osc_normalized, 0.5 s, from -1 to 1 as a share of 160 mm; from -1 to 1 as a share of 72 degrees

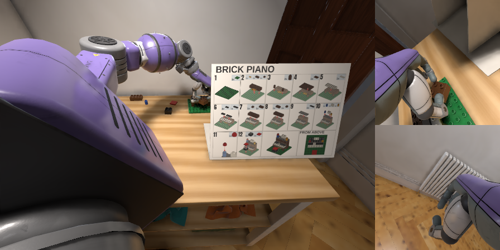R 454 -490 327, 0 0 -100, 76 -65 0, 7, tips 17 31 107, 18 63 108, 6 44 74, -10 40 66. L 522 532 63, -1 0 -100, -83 55 1, 16, tips 17 -25 107, 18 -68 108, 6 -44 63, -10 -42 56. Base. Head 60 40. Camera 171 74 394, 38 66 -64, 87 -50 0

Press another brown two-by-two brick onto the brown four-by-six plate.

[0.000, 0.000, 0.000, 0.000, 0.000, 0.000, 0.86, 0.000, 0.000, 0.000, 0.000, 0.000, 0.000, 0.000, 0.000, 0.000, 0.000, 0.000, 0.000, 0.019, 0.289, 0.079, 0.008, -0.002, 0.444, 0.99, 0.000, 0.000, 0.000, 0.000, 0.000, 0.000, 0.000, 0.000, 0.000, 0.000, 0.000, 0.000, 0.000, 0.000, 0.000, 0.000, 0.000]
